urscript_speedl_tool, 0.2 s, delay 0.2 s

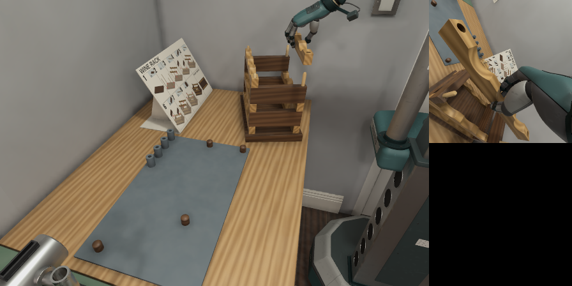R 275 289 935, -3 94 34, -100 -5 5, 18, tips 15 29 124, 21 62 125, 4 63 125. Base. Camera 1403, -2 60 80, 100 3 0

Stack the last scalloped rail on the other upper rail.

speedl(in_tool([0.000, 0.000, 0.000, 0.00, 0.00, 0.00]), a=5)
rq_move(245)
set_thumb([0.000, 0.000, 0.000])
set_index([0.000, 0.000, 0.000])
set_middle([0.000, 0.000, 0.000])
set_base([0.165, 0.001, 0.07])
